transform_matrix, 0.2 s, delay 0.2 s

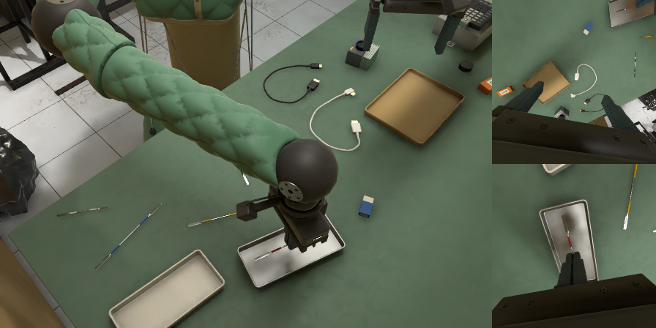R 882 319 45, 0 0 -100, -86 -51 0, 2. L 617 485 270, 0 0 -100, 0 -100 0, 110. Camera 1236 263 743, -59 -4 -80, -7 100 0
right matrix: 0.507 -0.862 0.005 0.882 -0.862 -0.507 -0.002 0.319 0.005 -0.003 -1.000 0.045; gripper: 0.002
left matrix: 1.000 0.001 -0.002 0.617 0.001 -1.000 0.000 0.485 -0.002 0.000 -1.000 0.270; gripper: 0.110

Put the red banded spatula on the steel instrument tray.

right matrix: 0.491 -0.871 -0.004 0.881 -0.871 -0.491 0.004 0.319 -0.006 0.001 -1.000 0.037; gripper: 0.000
left matrix: 1.000 0.001 -0.001 0.617 0.001 -1.000 0.000 0.485 -0.001 0.000 -1.000 0.270
